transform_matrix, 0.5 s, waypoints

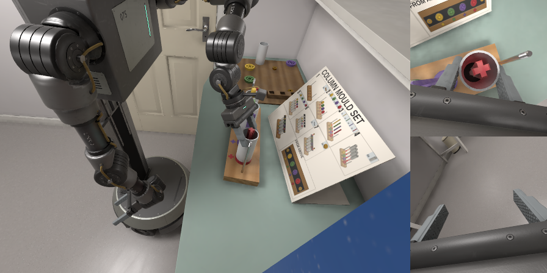R 16 -327 587, -71 -60 -37, -47 79 -39, 110. L 521 -149 1011, 50 -29 -82, -51 -86 0, 55. Base. Camera 447 -599 1487, -11 66 -74, 98 18 2
right matrix: -0.522 -0.470 -0.712 0.016 0.103 0.794 -0.600 -0.327 0.847 -0.386 -0.366 0.587; gripper: 0.110
left matrix: 0.706 -0.506 0.495 0.521 -0.418 -0.862 -0.286 -0.149 0.572 -0.005 -0.820 1.011; gripper: 0.055
base: 0.000 0.000 0.000

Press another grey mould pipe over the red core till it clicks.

left matrix: 0.706 -0.506 0.496 0.521 -0.418 -0.863 -0.286 -0.148 0.572 -0.005 -0.820 0.998; gripper: 0.046
